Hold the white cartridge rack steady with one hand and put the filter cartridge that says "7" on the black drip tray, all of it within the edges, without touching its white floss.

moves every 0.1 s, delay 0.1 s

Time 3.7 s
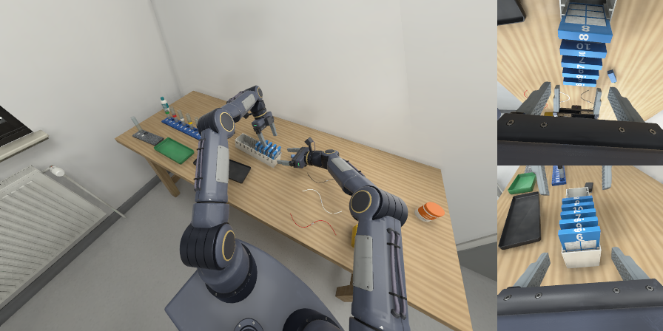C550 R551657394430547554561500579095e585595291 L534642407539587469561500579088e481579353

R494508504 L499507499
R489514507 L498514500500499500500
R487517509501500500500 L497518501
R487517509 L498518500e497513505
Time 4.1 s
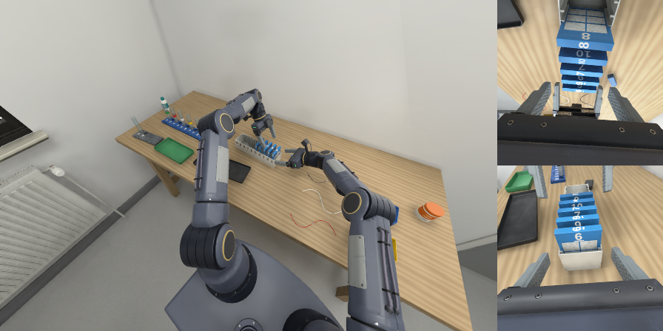C550 R547661397430547554561500579095e583600293 L533647407540587470561500580088e480581353

R489515507 L499516499
R491511505 L499513499
R493508503500500500468 L500511498
R496504501 L501509498
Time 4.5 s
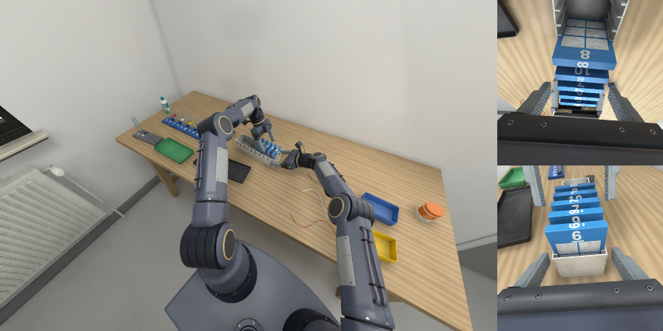C550 R543668400430547554561500579095e578611295 L533654408540587470561500580088e479584355

L500507498
L500503499
hold
hold
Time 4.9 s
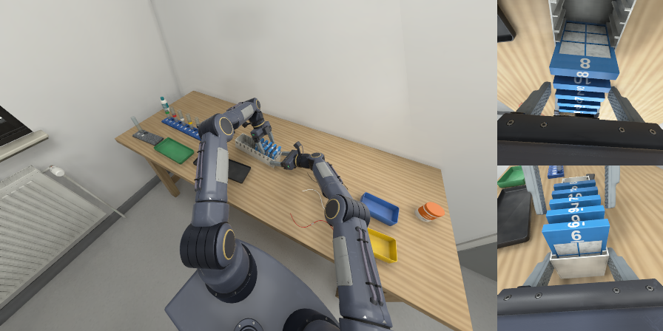C550 R542669401430547554561500579075e576614296 L533657408540587470560500580088e479586355

L500498498500500500475
hold
L500499498
hold
hold
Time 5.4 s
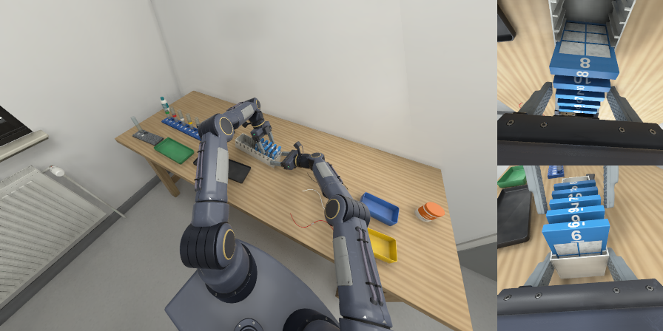C550 R542669401430547554561500579074e576614296 L533657408540587470560500580077e479586355

hold
hold
hold
L500493498
L500487498
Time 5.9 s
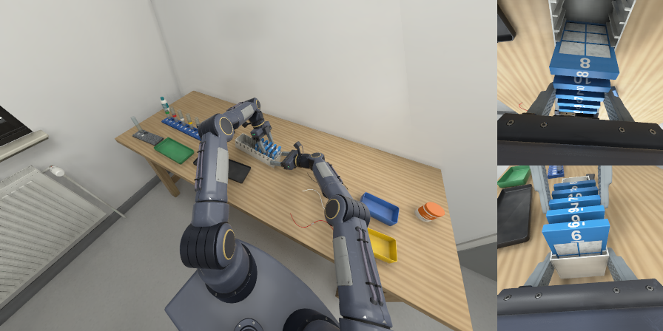C550 R542669401430547554561500579074e576614296 L533657408540587469560500580069e479586355

L500478498
L500471498
L500468498
L500469498
